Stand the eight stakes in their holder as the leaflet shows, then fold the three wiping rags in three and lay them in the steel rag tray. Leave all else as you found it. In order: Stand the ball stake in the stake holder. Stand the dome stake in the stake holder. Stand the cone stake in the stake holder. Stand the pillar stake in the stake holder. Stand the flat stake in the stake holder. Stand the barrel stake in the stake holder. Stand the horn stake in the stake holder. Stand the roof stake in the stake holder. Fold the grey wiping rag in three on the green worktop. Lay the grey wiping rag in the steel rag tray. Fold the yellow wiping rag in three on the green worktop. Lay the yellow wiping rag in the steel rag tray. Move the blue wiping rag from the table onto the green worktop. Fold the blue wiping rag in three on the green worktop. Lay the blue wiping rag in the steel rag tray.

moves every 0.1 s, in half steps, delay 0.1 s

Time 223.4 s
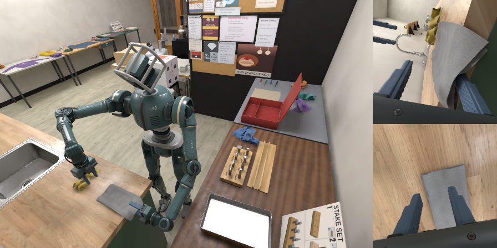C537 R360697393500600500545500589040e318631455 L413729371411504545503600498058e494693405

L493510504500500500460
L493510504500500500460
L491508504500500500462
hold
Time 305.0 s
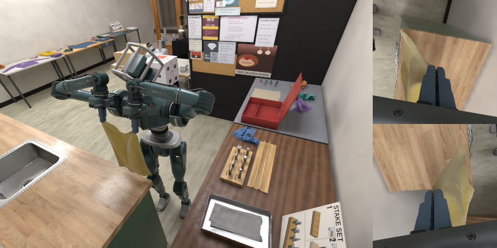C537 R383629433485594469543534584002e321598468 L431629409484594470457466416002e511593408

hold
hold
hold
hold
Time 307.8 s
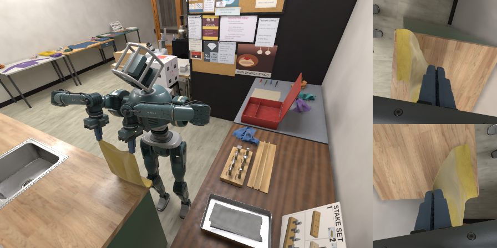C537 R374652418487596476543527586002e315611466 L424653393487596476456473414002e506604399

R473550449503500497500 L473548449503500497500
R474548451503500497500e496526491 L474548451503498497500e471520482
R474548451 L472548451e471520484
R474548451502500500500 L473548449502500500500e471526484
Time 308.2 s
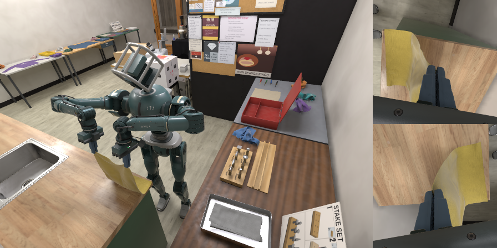C537 R368664407489597479544524587002e314618463 L418664382489597478456476413002e499609394

R473548449 L473548449e471528484
R473550449501500498500e500538482 L473548449502500500500e470530485
R474550451501500498500 L473550449502500500500e468528487
R474550451 L471550449502500500500
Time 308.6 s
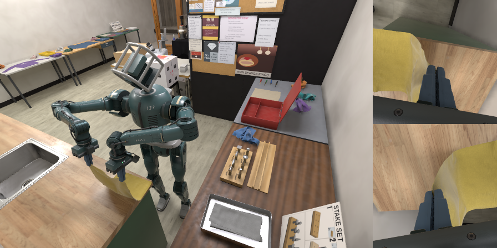C537 R363673397490598481544522587002e314623460 L413673372490598480456478413002e494614392

R473550449502500500500 L473548449502500500500
R473550449 L474548451502500500500
R474546453502500500500 L474548453
R475544457 L476544454500500500500
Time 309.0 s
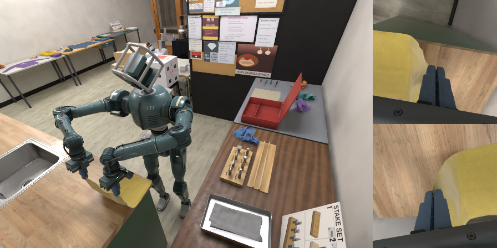C537 R357686384491598483544520588002e316631454 L406686359491598483455480413002e484623389

R480540460501500498500 L480540460502500500500
R481536465 L481536464
R484532469 L482530469
R485528473500502500500 L483526473500500500500
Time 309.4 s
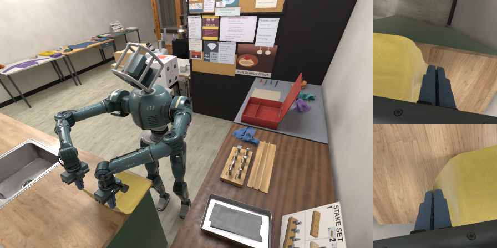C537 R353694376492598484544518588002e319636450 L402694351491598484455482412002e476630388

R488520478 L488522476
R489518482502500500500e510502489 L491518482e480506503
R493514487 L493512487
R496508491 L494506491
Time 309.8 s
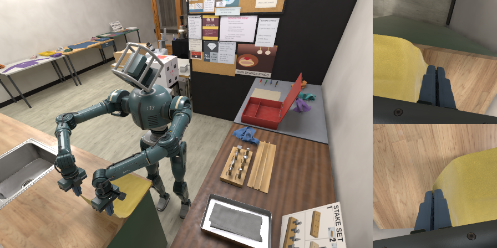C537 R351698372492599485545517588002e321637448 L400698347492598484455482412002e472632388

L497504495
L500502498
hold
hold
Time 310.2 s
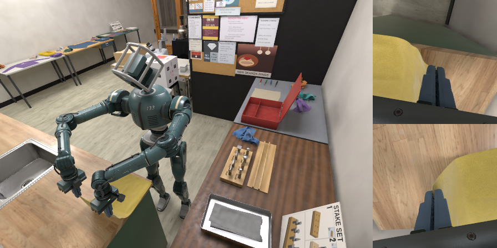C537 R350699371492598485545517588002e321637448 L400699346491598484455482412002e471633388

hold
R500506502498500500500 L501506504
R501514506496500501500 L502514508498500500500
R503524512497500503500 L505522511496500501500
R506530515495500503500 L508530515495498503500
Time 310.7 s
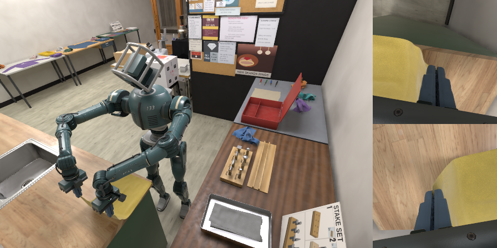C537 R351702372491598482544520587002e320639449 L400702347491598482455480413002e472634388

R507536521491500504500 L511536518493498506500
R508538525489500505500 L512538524491500506500
R511536530489500507500 L515536529489500505500
R514532534489500507500 L516532533487500507500
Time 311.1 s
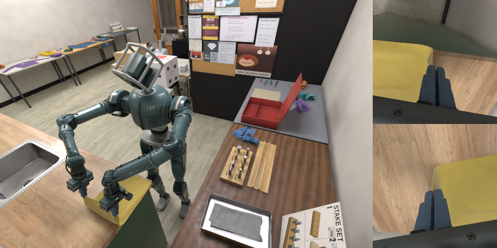C537 R352709377488596476543527586002e318641452 L402709351488596476456473414002e477635387

R517528537487500507500 L519528536487500507500
R515526537485500508500 L520528538487500507500e524496498
R516526539487500507500 L520528538487500507500
R517526537487500505500 L520526538489500507500
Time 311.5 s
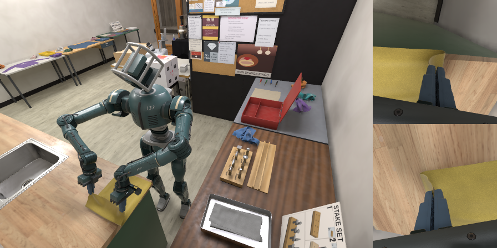C537 R355715385483592466542538583002e314644456 L406715359483592466458462418002e484635387

R517528537487500507500e494512510 L520528538489500507500
R517528537487500507500 L520528538489500505500
R519526536487500507500 L520528538489500505500
R517528537489502507500 L519528536489500507500e510518500
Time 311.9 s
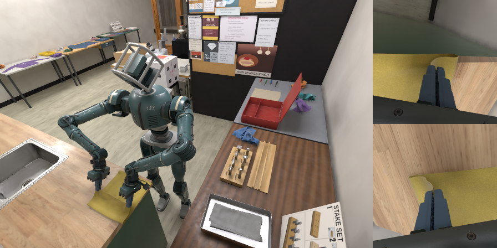C537 R360722395478587456539549578002e313648459 L411722369478587457460451422002e489639387

R517526535491500504500 L518526533489500507500
R516524531491500504500 L516524531491500504500
R512522526493500504500 L512522526492500502500
R509518520497500503500 L511518520
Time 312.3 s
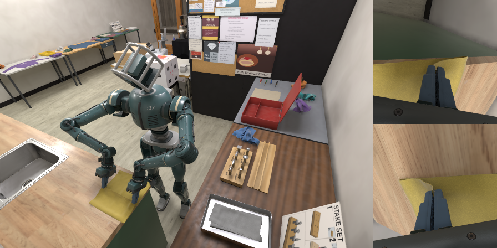C537 R363727401475583451538555574002e313653460 L414727375475583451462445426002e491643387

R506512515499500502500 L508512515499500502500
R504508509498500500500 L506510509499500502500
R503506505498500500500
R500502502
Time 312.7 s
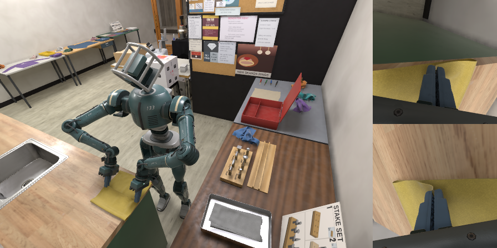C537 R364730404474582449537557573002e314656460 L415730378474582449463443427002e492646387

hold
hold
R503490505502500500538 L501492506500500500528
R508480515505500497500 L505484513501500498500
R512472522509500496500 L511476518505500497500
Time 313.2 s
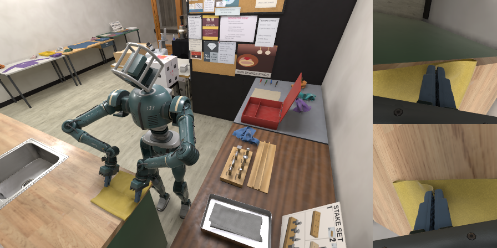C537 R364729405474582449537557573007e314656460 L415729378474582449463443427004e492646387

R512470526513500493500 L513472521509500496500
R513474528516500490500 L514474523511500493500
R511478528518500489500e493474506 L512476526513500493500
R512480526520500491500 L513478528515500492500
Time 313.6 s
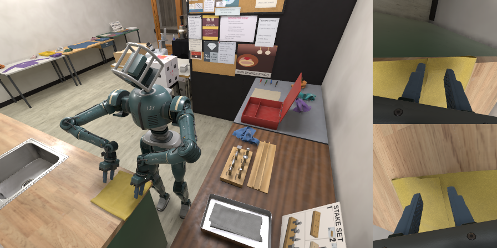C537 R367722411480589459540546579040e311650462 L418723384477587455460450423030e495640387

R513480528520500491500 L515480527515498492500
R513482528520500489500 L515482527515500492500
R511486528520500489500 L515484529515500492500
R514494532520500489500 L516488531515500492500e500478502
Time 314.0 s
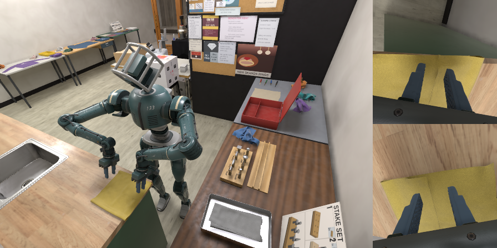C537 R369718416485595472543532584040e311647462 L421719389482592464458460418030e496636387

R514502534520500489500 L519496535515500492500e500486502
R514510532518500489500 L519502536513500493500
R513512530518500491500 L519504535513500493500
R511508526515500492500 L517504529511500493500
